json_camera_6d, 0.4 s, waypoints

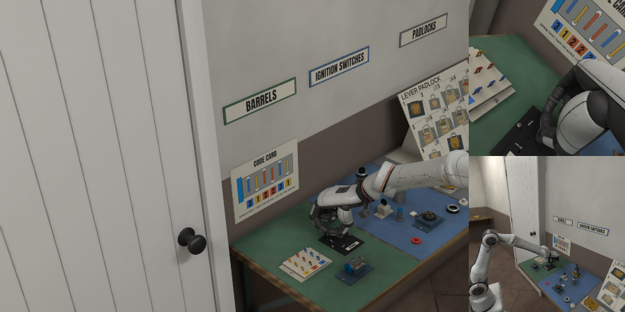R 283 235 1830, -6 81 58, -84 -36 41, 0, tips 24 57 155, 26 74 157, 10 62 97, -14 59 86, -30 57 78. Base. Camera 1144, -8 -87 -49
{"arm": {"position": [0.283, 0.235, 1.830], "rotation": [-0.543, 0.457, -0.704, -0.837, -0.358, 0.413], "gripper": 0.000, "thumb": [0.024, 0.057, 0.155], "index": [0.026, 0.074, 0.157], "middle": [0.010, 0.062, 0.097], "ring": [-0.014, 0.059, 0.086], "little": [-0.030, 0.057, 0.078]}, "base": [0.000, 0.000, 0.000]}

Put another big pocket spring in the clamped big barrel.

{"arm": {"position": [0.282, 0.213, 1.819], "rotation": [-0.543, 0.457, -0.705, -0.837, -0.358, 0.413], "gripper": 0.000, "thumb": [0.024, 0.058, 0.154], "index": [0.027, 0.071, 0.155], "middle": [0.009, 0.062, 0.097], "ring": [-0.014, 0.058, 0.086], "little": [-0.030, 0.057, 0.078]}, "base": [0.000, 0.000, 0.000]}
